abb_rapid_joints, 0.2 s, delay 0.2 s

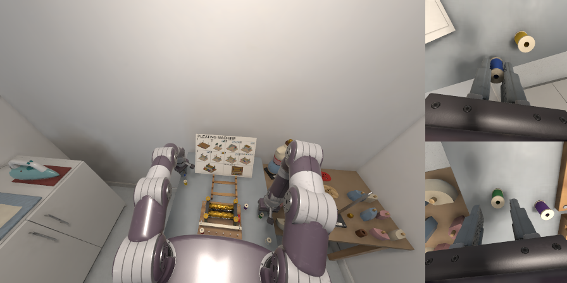R joints 12 55 16 116 -1 -7 -10, 352 -250 73, 1 0 -100, 0 100 0, 43. L joints 9 78 9 53 1 40 51, 570 267 55, 0 -1 -100, -87 50 0, 20. Torso joints 835. Base. Camera 24 8 916, 72 7 -69, 10 -100 0
T_ROB_R: MoveAbsJ [11.9,54.7,16.2,115.7,-1.3,-7.2,-10.5], vmax, fine, tool0;
T_ROB_R: g_MoveTo 43.0;
T_ROB_L: MoveAbsJ [8.9,77.8,9.4,53.1,0.6,39.8,50.6], vmax, fine, tool0;
T_ROB_L: g_MoveTo 20.4;
Set_torso [835.4];
Set_base [0.0,0.0,0.0];

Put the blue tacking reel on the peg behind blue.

T_ROB_L: MoveAbsJ [8.9,74.2,10.6,56.3,0.6,39.0,49.7], vmax, fine, tool0;
T_ROB_L: g_MoveTo 10.3;
Set_base [-0.2,0.0,0.0];
